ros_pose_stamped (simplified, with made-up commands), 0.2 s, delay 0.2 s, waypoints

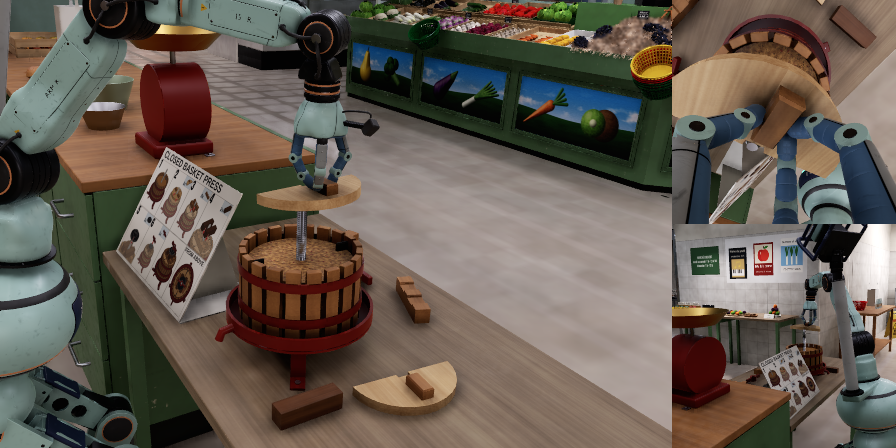R 448 -310 358, 2 6 -100, -98 -20 -3, 15, tips 0 -26 147, 7 8 143, -8 8 143. Base. Camera 28 -1291 701, 39 84 -37, 91 -41 4
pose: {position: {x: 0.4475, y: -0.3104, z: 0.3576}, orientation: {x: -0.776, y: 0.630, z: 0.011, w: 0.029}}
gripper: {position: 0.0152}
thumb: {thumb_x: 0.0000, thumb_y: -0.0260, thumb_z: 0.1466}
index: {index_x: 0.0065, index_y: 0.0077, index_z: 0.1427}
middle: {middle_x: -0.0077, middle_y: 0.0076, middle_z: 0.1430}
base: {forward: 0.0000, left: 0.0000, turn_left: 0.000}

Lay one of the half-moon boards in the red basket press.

pose: {position: {x: 0.4455, y: -0.3150, z: 0.2676}, orientation: {x: -0.754, y: 0.656, z: 0.021, w: 0.020}}
gripper: {position: 0.0000}
thumb: {thumb_x: 0.0000, thumb_y: 0.0035, thumb_z: 0.1311}
index: {index_x: 0.0055, index_y: -0.0116, index_z: 0.1358}
middle: {middle_x: -0.0075, middle_y: -0.0111, middle_z: 0.1374}
base: {forward: -0.0001, left: -0.0002, turn_left: 0.000}
